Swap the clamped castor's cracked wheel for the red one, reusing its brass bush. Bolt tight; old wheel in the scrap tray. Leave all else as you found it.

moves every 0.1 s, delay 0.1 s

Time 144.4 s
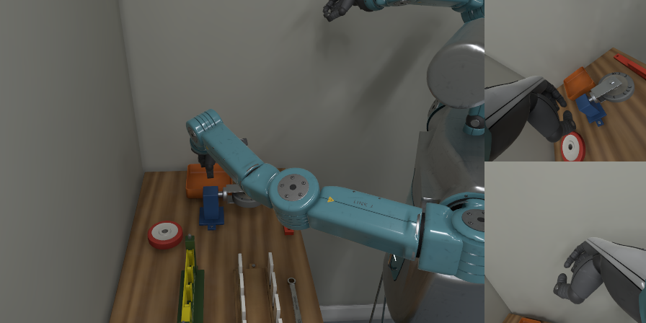C533 R555578550423562514509488599008t517531607i518563608m506543575e657570539 L478666491500600500523500403004t518466606i518439608m506456574e526627413

R498509503492500503500
R495517504485499505500e502510510
R492526505477499508500e504514513
R490534503469499510500e504520517
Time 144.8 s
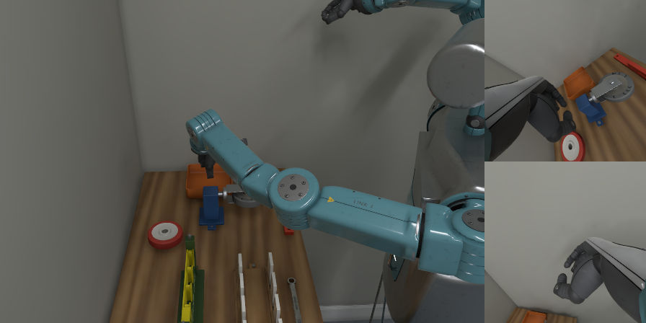C533 R553583550419559504508505600008t517531607i518563608m506543575e658574543 L478666491501600500523500403004t518466606i518439608m506456574e526627413

R488540500462500512500e503527522
R486544496454502513500e502533525
R483546490446503514500e499538527
R481546483438505513500e497544527
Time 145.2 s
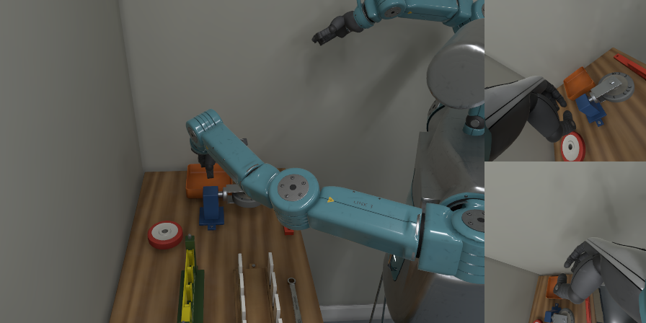C533 R547600548410535476503562578008t517531607i518563608m506543575e659587554 L478666491500600500523500403004t518466606i518439608m506456574e526627413

R480545476432507510500e493548526
R478542471427509506500e488553525
R477538466423510501500e483556522
R478535461419510495500e478557517
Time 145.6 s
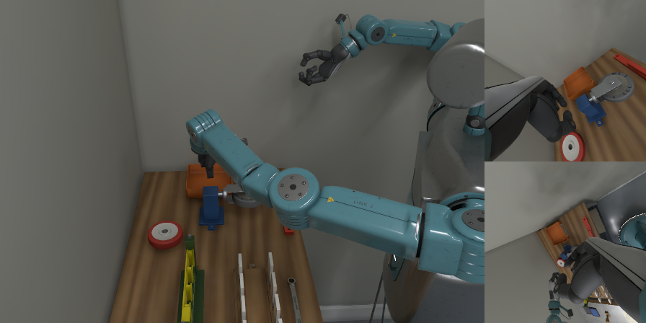C533 R538617538404492474496599486008t517531607i518563608m506543575e654609564 L478666491500600500523500403004t518466606i518439608m506456574e526627413

R478533458418509489500e474559512
R478532455419507483500e471558508
R479532451421504478500e465555502
R481531446425502473500
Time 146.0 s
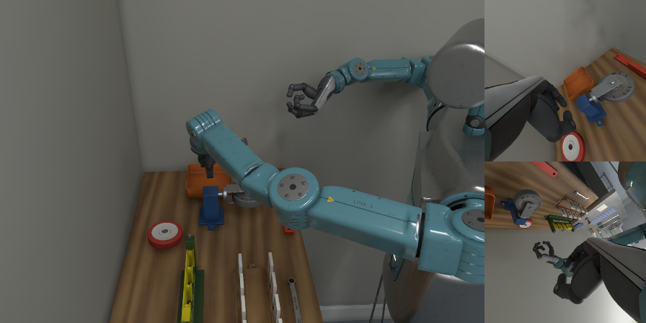C533 R528631520400495499499522402008t517531607i518563608m506543575e641634568 L478666491500600500523500403004t518466606i518439608m506456574e526627413

R485533443430500468500
R489532441436498466500
R494532440444496466500
R500530440452496466500e466532484
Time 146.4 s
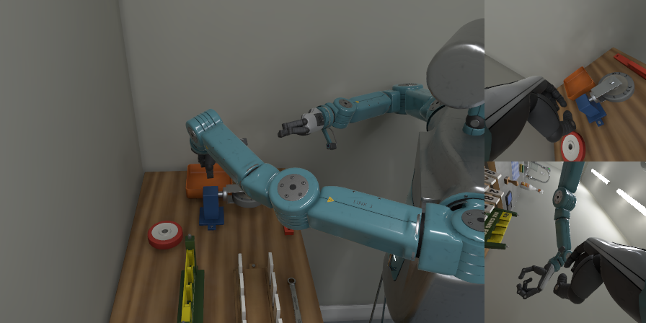C533 R523646495408536483486431429008t517531607i518563608m506543575e625652563 L478666491500600500523500403004t518466606i518439608m506456574e526627413

R504527443459496467500e468523484
R507523449467496470500e472518485
R510521456474496474500e477515486
R510517464481496479500e482511488
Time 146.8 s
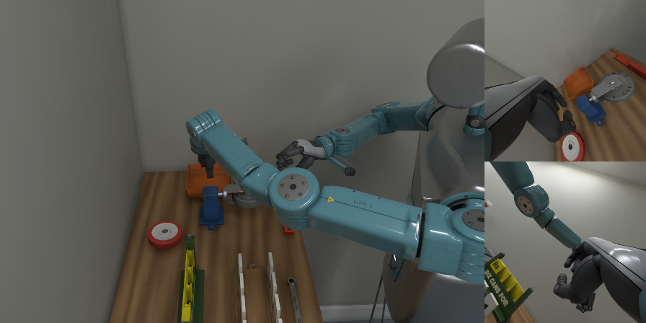C533 R526658470433556451451417474008t517531607i518563608m506543575e613661556 L478666491500600500523500403004t518466606i518439608m506456574e526627413

R508512474487497484500e487507491
R506507484492498490500e492504495
R503503493496499495500e496501498
R501501498e498500500
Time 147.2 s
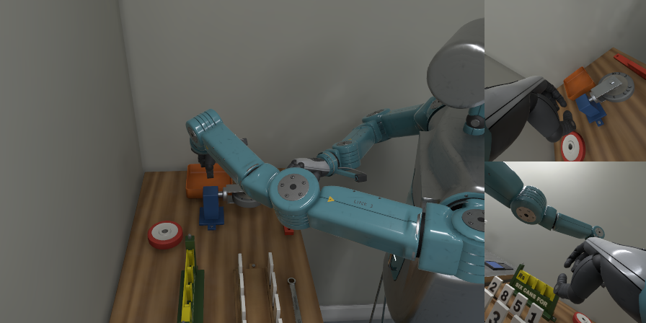C533 R529663459446558439435425486008t517531607i518563608m506543575e609664554 L478666491501600500523500403004t518466606i518439608m506456574e526627413

Re500499500
hold
hold
R500504497502501499500
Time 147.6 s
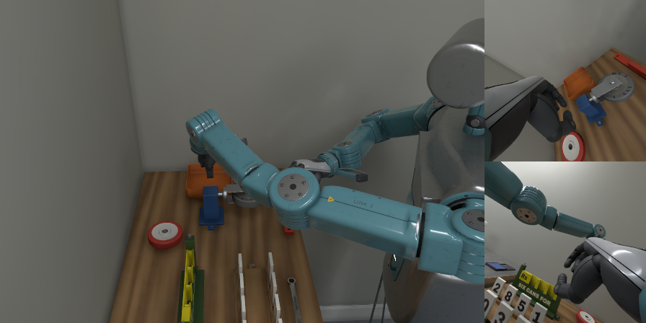C533 R529663459447558439434426486008t517531607i518563608m506543575e609663554 L478666491500600500523500403004t518466606i518439608m506456574e526627413

R501509492504502496500
R502515484506503493500
R503522478507504490500
R503526474509505488500
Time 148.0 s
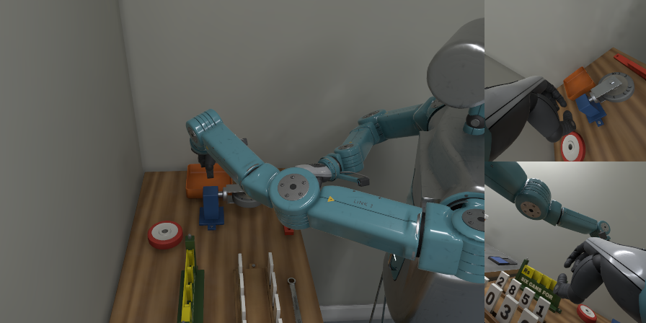C533 R530668455450566444429432484008t517531607i518563608m506543575e602665549 L478666491501600500523500403004t518466606i518439608m506456574e526627413

R503527472510505487500e465508472
R504528470511505486500e465508467
R504528470511505486500e468510462
R504528470510505487500e472510459
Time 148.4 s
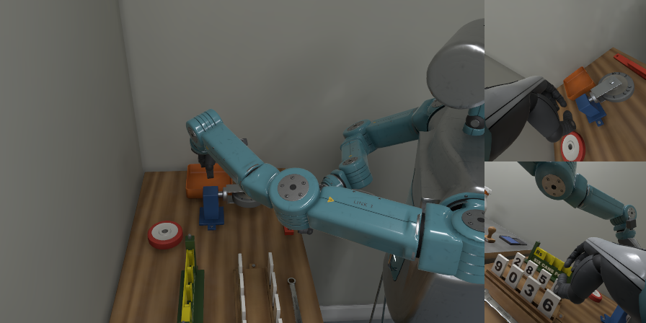C533 R532681443461582459416450481008t517531607i518563608m506543575e588669536 L478666491500600500523500403004t518466606i518439608m506456574e526627413

R504529471510505487500e475509458
R503529473511505487500e479507457
R503529475511506487500e483506458
R502529478510506487500e487505461
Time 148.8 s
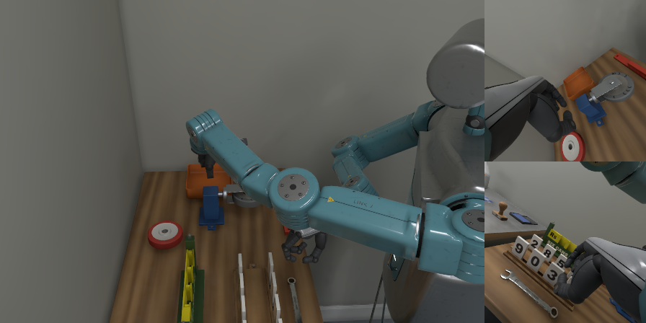C533 R534694431475593475406470481008t517531607i518563608m506543575e579673517 L478666491501600500523500403004t518466606i518439608m506456574e526627413

R501529481509505487500e490504465
R501525486508504489500
R501518491506503492500
R500512495504502495500
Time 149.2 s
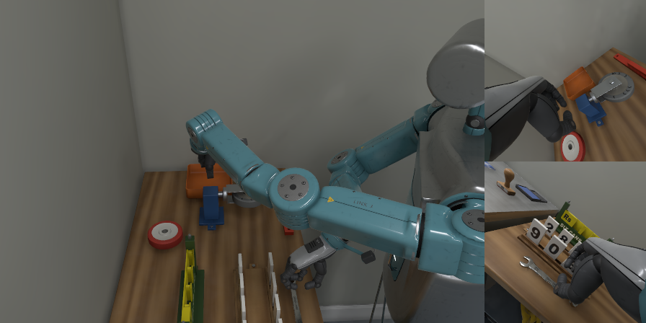C533 R535706425491599488402489486008t517531607i518563608m506543575e576674505 L478666491501600500523500403004t518466606i518439608m506456574e526627413

R499508497502501497500
R500504498
hold
R500500500
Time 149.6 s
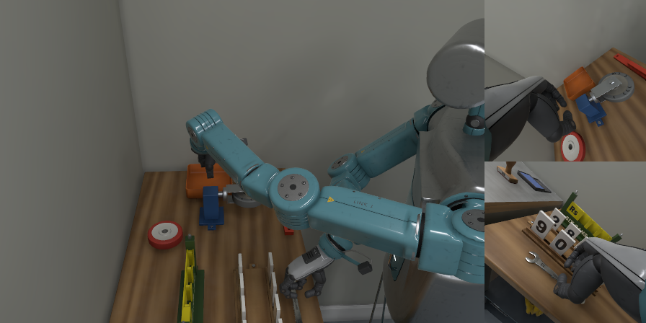C533 R535709423495599491401493487008t517531607i518563608m506543575e576674503 L478666491500600500523500403004t518466606i518439608m506456574e526627413

hold
hold
R498512500
R496522500501501499500
R497521500
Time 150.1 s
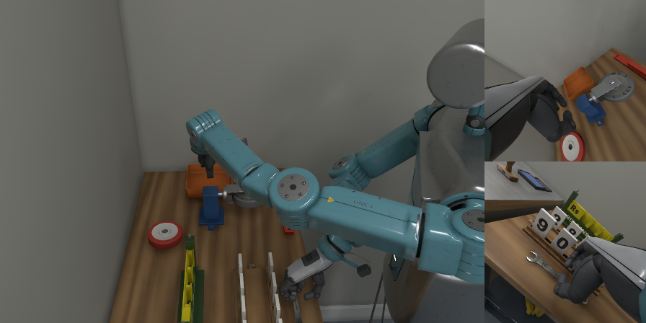C533 R535713424495600492401494487008t517531607i518563608m506543575e577676502 L478666491500600500523500403004t518466606i518439608m506456574e526627413

R498515500
R498511500
R498509500
R499505500
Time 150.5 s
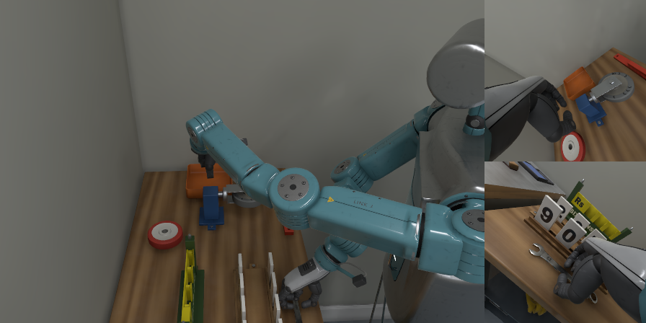C533 R534719423495600492401494487008t517531607i518563608m506543575e578677502 L478666491500600500523500403004t518466606i518439608m506456574e526627413

hold
hold
R500501500
hold
R500502500
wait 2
Rt500505500i500495500
hold
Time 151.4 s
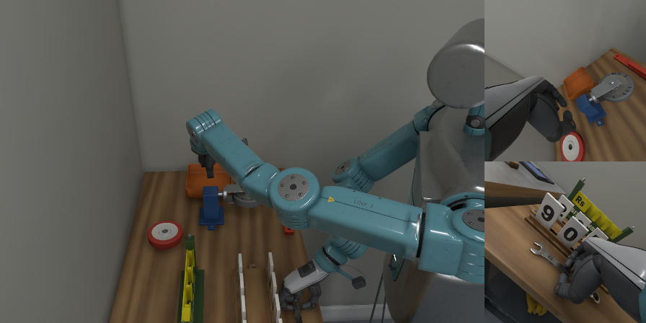C533 R534719423495600492401494487007t517531606i518563608m506543575e578677502 L479666491500600500523500403004t518466606i518439608m506456574e526627413

R499501500i501495500
Rt500498500i500499499
Rt501500499i501498498m500500499
Rt501501499i501497498m500500497
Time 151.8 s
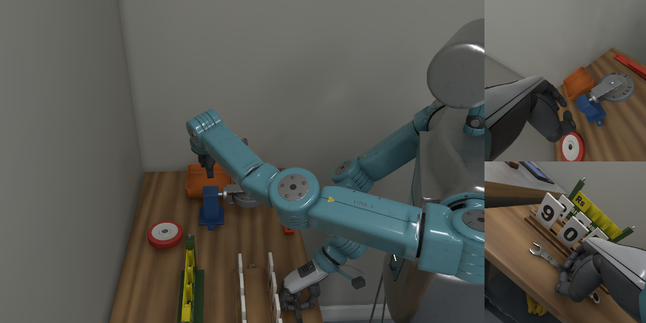C533 R534719423495600492401494487003t517533606i518559608m506543575e578677502 L478666491501600500523500403004t518466606i518439608m506456574e526627413

hold
R500501500t500503499i500497499m500500497
Rm500500497
R500502500i500497499m500500497
Rm500500497
Rm500500497
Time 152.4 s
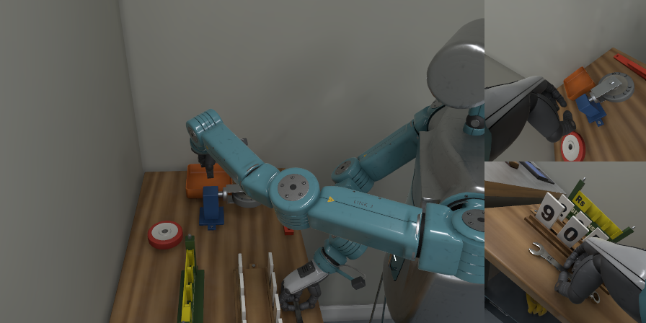C533 R534719423495600492401494487002t518534605i518558607m507544568e578678502 L479666491500600500523500403004t518466606i518439608m506456574e526627413

hold
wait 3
R500499501
R500497501
R501494500
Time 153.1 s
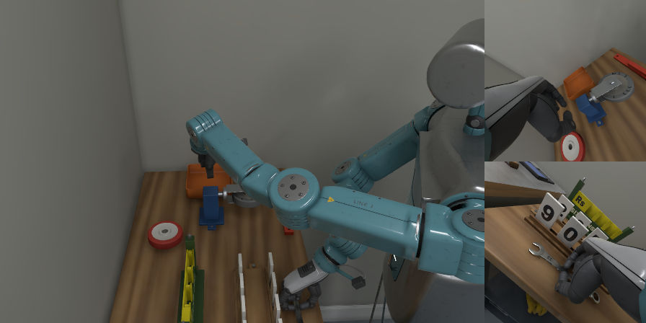C533 R534719424495600492401494487002t518534606i518558608m507544567e578677502 L478666491501600500523500403004t518466606i518439608m506456574e526627413

R502491499
R502490499t500504498i501495498m500501498
R502490500
R502492500
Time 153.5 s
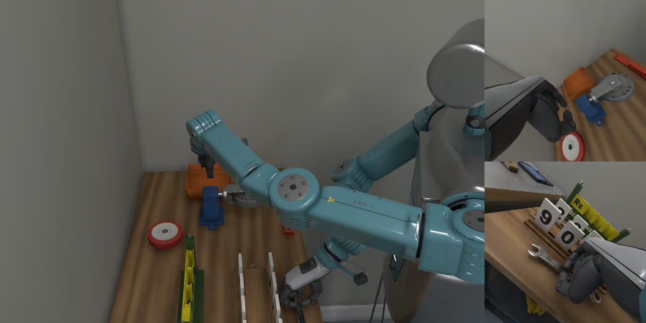C533 R535715423495600492401494487002t518534606i518558608m507544565e578677502 L478666491501600500523500403004t518466606i518439608m506456574e526627413

R501495500m500501498
R501497500
hold
hold
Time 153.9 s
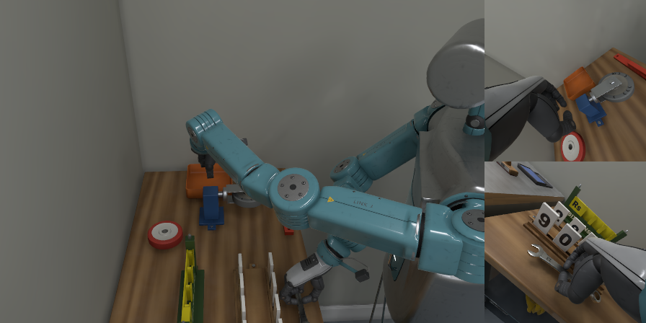C533 R535714423495600492401494487002t518534606i518558608m507545563e577677502 L478666491501600500523500403004t518466606i518439608m506456574e526627413

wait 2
R500494509499504500500 L498500502500496500500
R500487520499508500500 L495501504500492500500
R498483532500511500500e501496520 L493502505500489500500e502494504
R497481541500512500500e502494526 L492502506500487501500e502492505
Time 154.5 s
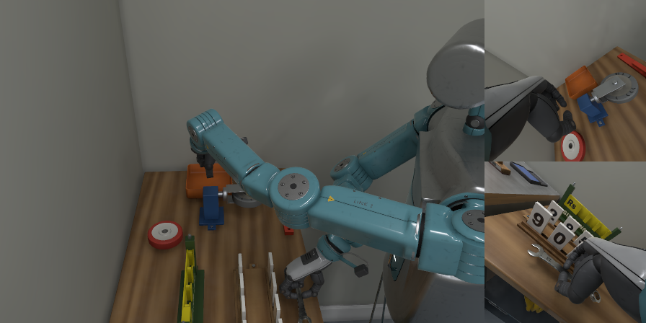C533 R535710429495599491400494495002t518534606i518558608m507545563e578676507 L477667492501600500531500405004t518466606i518439608m506456574e527626414

R496480547500512500500e505495531 L491501506500487501500e503492507
R495482550500511500500e507494534 L493501505500488500500e504494508
R494483551500510500500 L495500504500491500500e504495507
R494484551500510500500 L496500502500495500500e504497505
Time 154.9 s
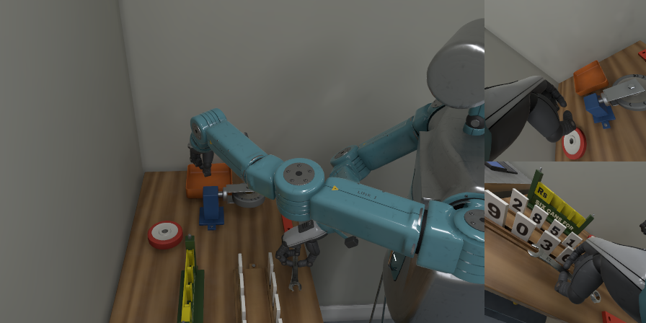C533 R533702449493599492401494512002t518534606i518558608m507545563e581673521 L474667494500600500547500412004t518466606i518439608m506456574e529623417

R494485551500509500500 L498501501500498500500e502498504
R493486552500509500500
R493487552500509500500
R493488552500509500500
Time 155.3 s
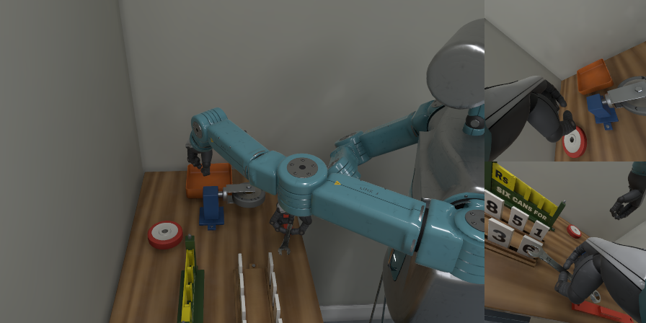C533 R530696472492599492404494526002t518534606i518558608m507545563e588669536 L473667495500600500550500413004t518466606i518439608m506456574e529623418

R493489552500509500500e518485530
R493489552500509500500e519483529
R492490552500510500500e520484526
R492491552500510500500
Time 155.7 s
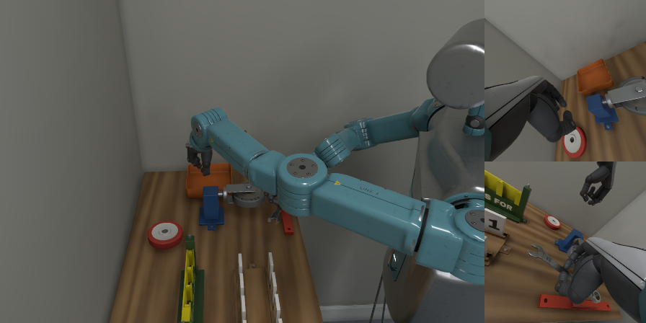C533 R527691494491599493408494538002t518534606i518558608m507545563e596663548 L473667495500600500550500413004t518466606i518439608m506456574e529623418

R492493552500510500500
R492494552500511500500
R492497551500513501500
R492500547500513501500
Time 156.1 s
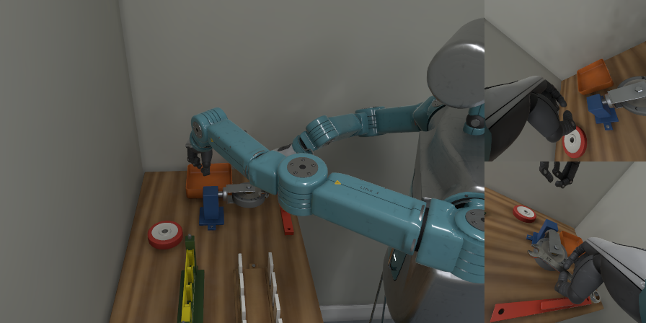C533 R524688517490599494415494553002t518534606i518558608m507545563e604658555 L473667495500600500550500413004t518466606i518439608m506456574e529623418

R494503535500511500500
R496504522500508500500
R498507511501505500500
R499508503
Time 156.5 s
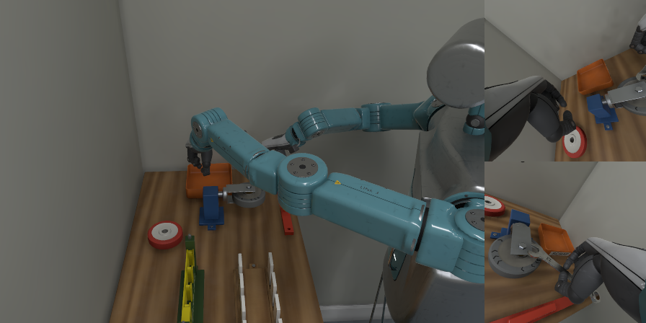C533 R521689530489599496424494565002t518534606i518558608m507545563e606657556 L473667495500600500550500413004t518466606i518439608m506456574e529623418

R500506499
R500503500
hold
hold
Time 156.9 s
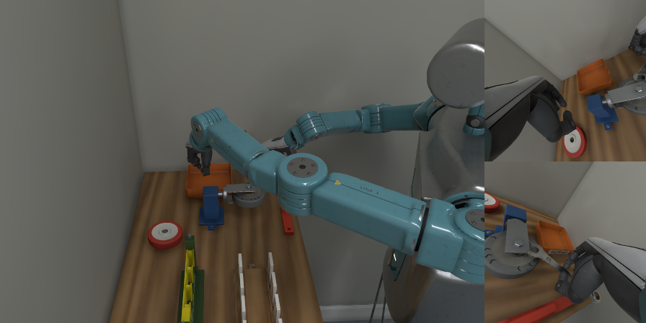C533 R521692531489599496424494565002t518534606i518558608m507545563e606658556 L473667495500600500550500413004t518466606i518439608m506456574e529623418

hold
R498500497e498497501
R497500495500499500500e496498500
R497501495
R497501496
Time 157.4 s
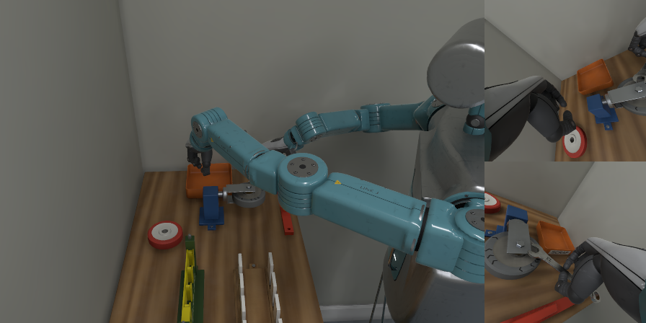C533 R520692529489599496424494565002t518534606i518558608m507545563e605658556 L473667495500600500550500413004t518466606i518439608m506456574e529623418

R498501497
R498501496
R498501496
R498500496
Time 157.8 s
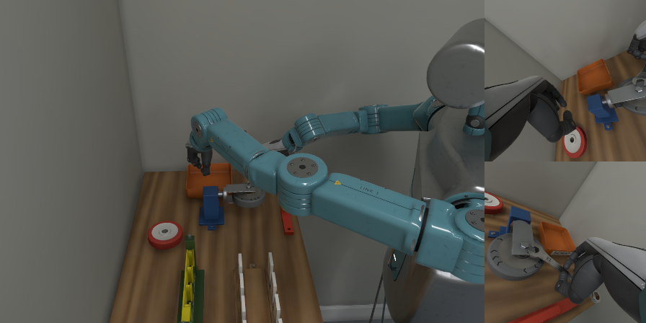C533 R519692528489599496424494564002t518534606i518558608m507545563e604659555 L473667495500600500550500413004t518466606i518439608m506456574e529623418

R499500497
R499500497
R499500498
hold
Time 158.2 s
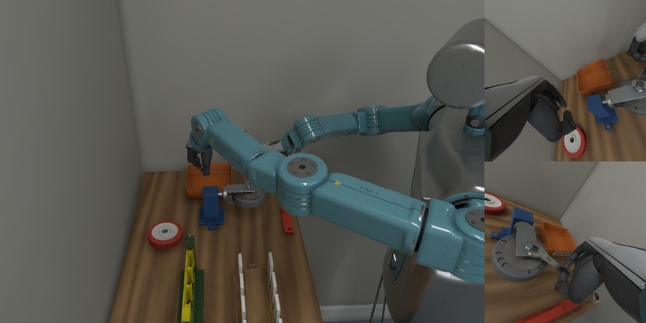C533 R519693526489599496424494564002t518534606i518558608m507545563e603659554 L473667495500600500550500413004t518466606i518439608m506456574e529623418

hold
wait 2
R499500498
R499500497
R499499497
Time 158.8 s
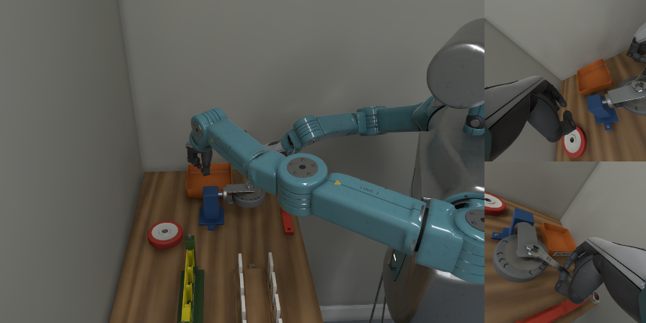C533 R518693526489599496424494564002t518534606i518558608m507545563e602659554 L473667495500600500550500413004t518466606i518439608m506456574e529623418

R499499498
R498500498
R499500498
R499500498
